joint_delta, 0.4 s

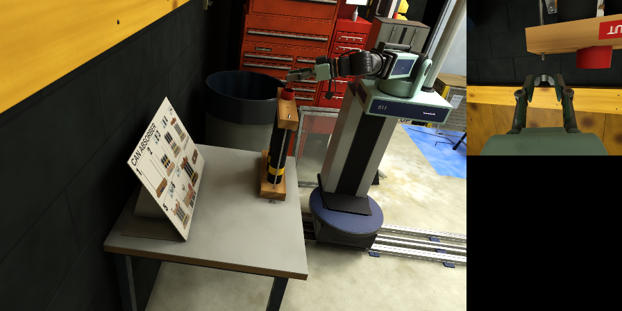R joints 39 98 16 15 -63 -67 -109, 394 -514 369, -16 -92 -35, 99 -17 1, 37. Torso joints 629. Camera 1521 -625 731, -84 -5 -54, -12 99 9

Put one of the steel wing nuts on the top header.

R495489499499485501510463
